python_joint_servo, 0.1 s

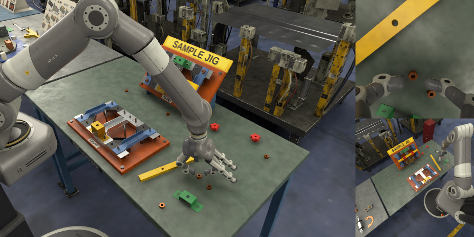R joints 43 49 -12 96 5 37 -3, 419 -479 23, 3 -8 -100, 34 -94 9, 30, tips 0 -28 158, 30 125 157, 0 26 160, -30 124 157. Torso joints 839. Base. Camera -243 -761 812, 69 40 -60, 50 -86 1
arm.servo_j([0.757, 0.850, -0.211, 1.681, 0.089, 0.639, -0.044])
arm.gripper.move(0.030)
arm.move_thumb(0.000, -0.028, 0.158)
arm.move_index(0.030, 0.125, 0.157)
arm.move_middle(0.000, 0.026, 0.160)
arm.move_ring(-0.030, 0.124, 0.157)
torso.move(0.839)
base.move(0.000, 0.000, 0.000)

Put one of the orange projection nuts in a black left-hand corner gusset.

arm.servo_j([0.757, 0.871, -0.211, 1.673, 0.092, 0.629, -0.040])
arm.move_thumb(0.000, -0.027, 0.158)
base.move(0.000, 0.000, 0.001)
